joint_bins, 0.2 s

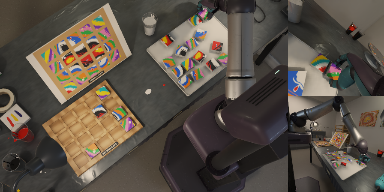R joints 29 66 -11 76 -99 -33 71, 603 -287 26, 0 0 -100, 99 14 0, 45, tips 15 16 124, 24 77 125, 6 77 125, -10 40 63, -21 39 57. Torso joints 708. Base. Camera -64 463 1448, 29 -17 -94, -51 -86 0

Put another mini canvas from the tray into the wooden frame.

124 118 125 135 127 129 136 80 128 129 128 128 126 128 128 127 127 128 128 126 128 128 127 128 128 128 128
